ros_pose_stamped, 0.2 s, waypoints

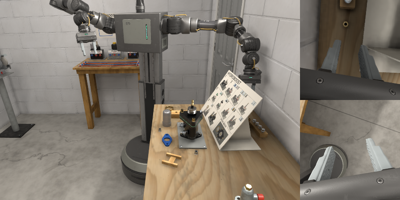R 508 -136 384, 28 33 -90, 77 -64 0, 56. L 302 768 137, 30 7 -95, 23 -97 0, 32. Base. Camera 1542 676 630, -84 -35 -41, -37 93 -3
right_pose: {position: {x: 0.5085, y: -0.1360, z: 0.3845}, orientation: {x: -0.884, y: -0.413, z: -0.200, w: 0.091}}
right_gripper: {position: 0.0556}
left_pose: {position: {x: 0.3018, y: 0.7682, z: 0.1369}, orientation: {x: -0.982, y: -0.113, z: -0.153, w: 0.019}}
left_gripper: {position: 0.0320}
base: {forward: 0.0000, left: 0.0000, turn_left: 0.000}

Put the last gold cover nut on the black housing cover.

right_pose: {position: {x: 0.5087, y: -0.1365, z: 0.3844}, orientation: {x: -0.884, y: -0.415, z: -0.197, w: 0.091}}
left_pose: {position: {x: 0.3150, y: 0.7757, z: 0.1088}, orientation: {x: -0.987, y: -0.092, z: -0.131, w: 0.015}}
left_gripper: {position: 0.0290}
